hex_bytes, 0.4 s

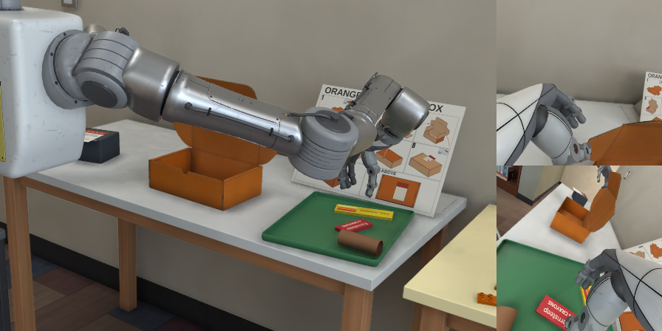R 274 522 1482, 0 100 0, -62 0 78, 54, tips 13 16 134, 25 85 135, 7 86 135, -12 86 131. L -227 394 1896, 63 71 -31, -41 -3 -91, 33, tips 15 -26 134, 25 -75 135, 7 -76 135, -11 -77 132. Base. Camera 1394, 1 31 95, 100 -4 0

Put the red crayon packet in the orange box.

7F98149BE80080080083E7FC8307FF8007E68008007F4800800800800800800800800800800AE1800800800800800800800800800800800800800800800
